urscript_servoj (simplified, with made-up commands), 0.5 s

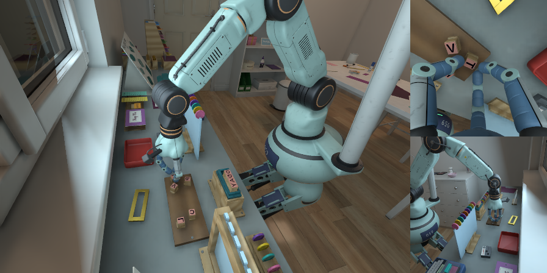R joints -23 29 97 -6 44 96, 456 203 48, 0 0 -100, 36 -93 0, 19, tips 0 -34 147, 8 4 147, -9 3 147. Torso joints 149. Camera 423 643 515, -11 -80 -59, -99 8 8
servoj([-0.4043, 0.4990, 1.6875, -0.1115, 0.7744, 1.6811])
rq_move(221)
set_thumb([0.000, -0.034, 0.147])
set_index([0.008, 0.004, 0.147])
set_middle([-0.009, 0.003, 0.147])
set_torso([0.149])

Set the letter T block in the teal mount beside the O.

servoj([-0.4030, 0.5159, 1.6904, -0.1137, 0.7540, 1.6829])
rq_move(223)
set_thumb([0.000, -0.032, 0.147])
set_index([0.007, 0.004, 0.146])
